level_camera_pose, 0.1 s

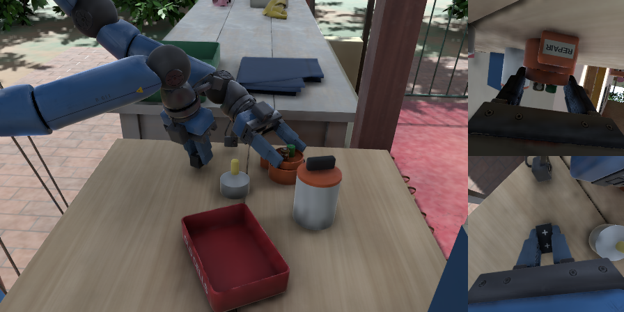R -68 420 720, 19 94 29, 84 0 -54, 23. L 115 404 700, 64 39 -66, 72 0 69, 65. Base. Camera 457, 0 51 86, 100 -1 0
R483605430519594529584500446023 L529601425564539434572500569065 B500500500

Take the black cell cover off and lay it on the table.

R483608430519594529584500446000 L528604425564540434572500569055
